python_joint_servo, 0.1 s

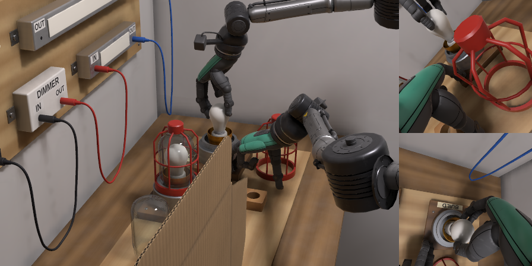R joints 106 42 -113 64 92 -69 49, 613 -317 146, -30 15 -94, 84 -42 -34, 41, tips 16 20 124, 24 76 125, 6 76 125, -10 40 60, -21 39 54. L joints 73 -19 -92 53 32 -63 70, 508 -248 36, 8 -2 -100, -96 27 -8, 96, tips 15 12 123, 23 -106 124, 6 -106 125, -10 -41 67, -21 -39 60. Torso joints 309. Base. Camera 247 929 736, 28 -85 -45, -95 -31 -1
right.servo_j([1.847, 0.727, -1.977, 1.109, 1.608, -1.202, 0.853])
right.gripper.move(0.041)
right.move_thumb(0.016, 0.020, 0.124)
right.move_index(0.024, 0.076, 0.125)
right.move_middle(0.006, 0.076, 0.125)
right.move_ring(-0.010, 0.040, 0.060)
right.move_little(-0.021, 0.039, 0.054)
left.servo_j([1.271, -0.328, -1.603, 0.920, 0.563, -1.101, 1.215])
left.gripper.move(0.096)
left.move_thumb(0.015, 0.012, 0.123)
left.move_index(0.023, -0.106, 0.124)
left.move_middle(0.006, -0.106, 0.125)
left.move_ring(-0.010, -0.041, 0.067)
left.move_little(-0.021, -0.039, 0.060)
torso.move(0.309)
base.move(0.000, 0.000, 0.000)

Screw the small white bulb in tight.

right.servo_j([1.845, 0.678, -1.993, 1.076, 1.564, -1.332, 1.360])
right.gripper.move(0.026)
right.move_thumb(0.016, 0.026, 0.123)
right.move_index(0.024, 0.071, 0.125)
right.move_middle(0.006, 0.071, 0.124)
right.move_ring(-0.010, 0.041, 0.057)
right.move_little(-0.021, 0.040, 0.052)
left.servo_j([1.263, -0.343, -1.595, 0.877, 0.596, -1.089, 1.179])
left.move_middle(0.006, -0.105, 0.126)
left.move_little(-0.021, -0.038, 0.061)
